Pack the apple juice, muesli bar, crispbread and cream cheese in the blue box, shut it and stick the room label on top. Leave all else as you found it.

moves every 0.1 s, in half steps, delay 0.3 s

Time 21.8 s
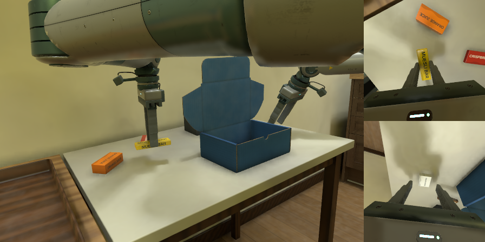C513 R590569506468588535426500433081e690507452 L471562442499600501468499595033e452485357

L565476453499450498500
L567474459499452498500
L569472462499452498500
L570472467500452500500
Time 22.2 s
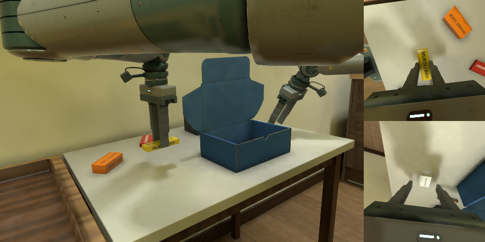C513 R590569506468588535426500433081e690507452 L480558430499600501439499580033e448482351

L574472471500450500500
L574474479500450500500
L576476485499450498500
L576480495499452498500
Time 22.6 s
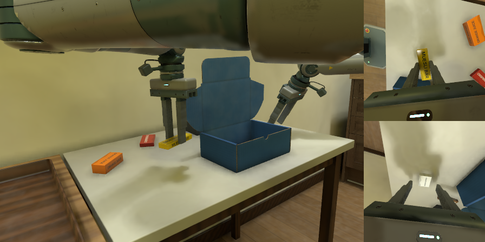C513 R589569506468588535426500433081e690507452 L492554424500600501420499559033e448479351

L577482502499452498500
L576484510499452498500e540482553
L577488519500452500500
L576490527500450500500
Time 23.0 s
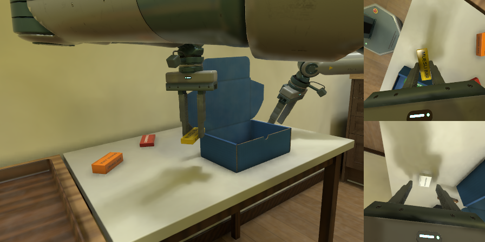C513 R590569506468588535426500433081e690507452 L504550421499600500406499534033e451477355

L579494535502450499500
L578498543502452499500
L578500553502452499500
L578504563502452499500
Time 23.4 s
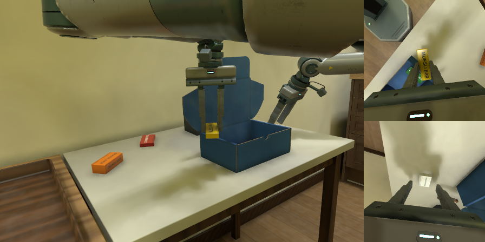C513 R590569506468588535426500433081e690507452 L517548425499600500400499506033e458474365

L579506571502452499500
L578510576502452499500e590504572
L577510577500454500500
L564508567502460499500
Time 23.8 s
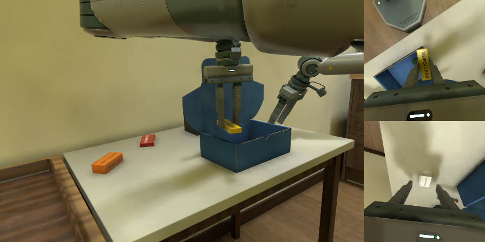C513 R590569506469588535426500433081e690507452 L531548434500600500403500477033e469474376

L549506551502470499500
L527502529
L511500512503492500500
hold
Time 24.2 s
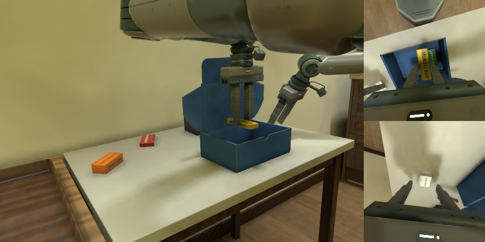C513 R590569506468588535426500433081e690507452 L543550447500600499412499452033e484475387

hold
hold
L496520505
L491546512
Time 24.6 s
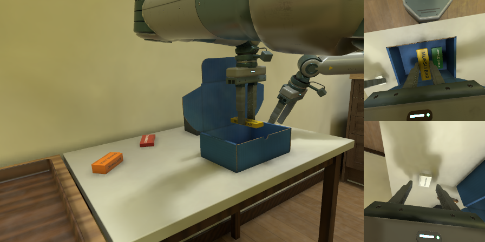C513 R590569506468588535426500433081e690507452 L547551451500600500416500445033e488475390

L492580509
L494600505
L497598500e506558505
L499584498
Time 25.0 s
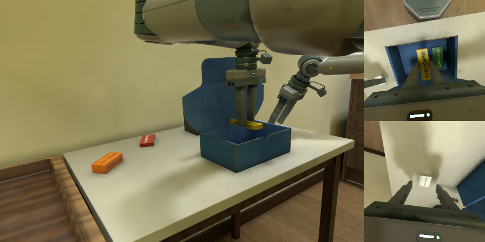C513 R590569506468588535426500433081e690507452 L547552451500600500416500445033e488477390

L500564497
L500546497
L499528498
L499512498500500500507
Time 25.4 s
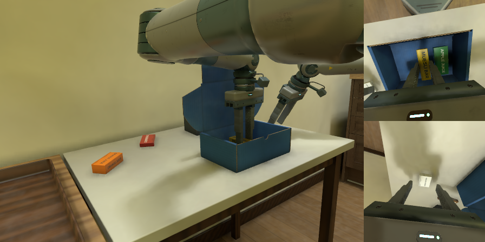C513 R590569506468588535426500433081e690507452 L546570453500600500416500445033e489487391

hold
hold
hold
hold
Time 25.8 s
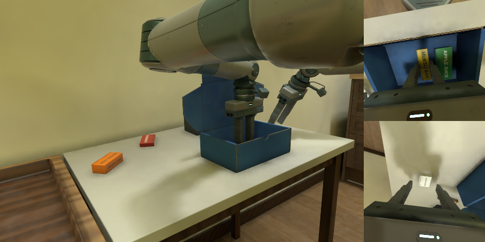C513 R590569506468588535426500433081e690507452 L546576453500600500416500445041e489491391

hold
L499472496
L501442494
L502406493
L502384489e494430495
L489374483501502502500
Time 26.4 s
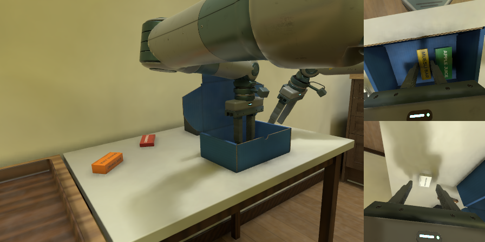C513 R590569506468588535426500433081e690507452 L546575453500600500416500445040e489491391

L471380475503502500500
L438412462506506501500
L407450450507508502500
L385480442508510504500e399486424
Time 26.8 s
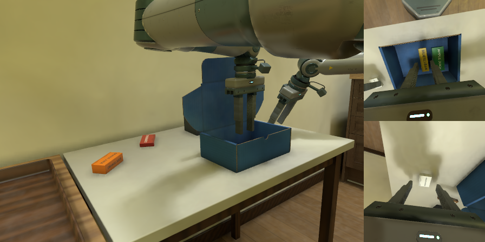C513 R590569506468588535426500433081e690507452 L545556451499600501416500446040e487480390

L378492439510510503540e397494415
L377498438510510503500e398498406
L377500438510510503500e406502403
L375502442508510504500e415502401
